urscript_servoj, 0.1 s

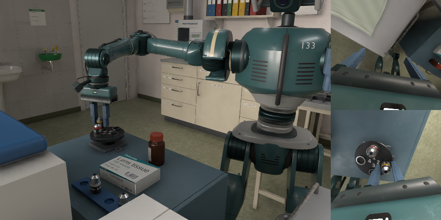R joints 57 101 -62 104 95 -83 3, 320 -535 74, 1 0 -100, 3 -100 0, 31. L joints 126 27 -105 80 -59 98 -129, 484 133 284, 0 0 -100, 0 -100 0, 110. Torso joints 428. Base. Camera 1029 -10 381, -88 -36 -30, -38 92 0
servoj([1.0008, 1.7702, -1.0897, 1.8219, 1.6511, -1.4548, 0.0481]) # right
rq_move(183) # right
servoj([2.1975, 0.4711, -1.8363, 1.3996, -1.0334, 1.7037, -2.2511]) # left
rq_move(0) # left
set_torso([0.428])
set_base([0.000, 0.000, 0.0000])

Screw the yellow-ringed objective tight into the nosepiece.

servoj([0.9897, 1.7699, -1.0792, 1.8215, 1.6525, -1.4556, -0.4654]) # right
servoj([2.1980, 0.4717, -1.8361, 1.4006, -1.0333, 1.7037, -2.2506]) # left
set_base([0.000, 0.000, 0.0002])
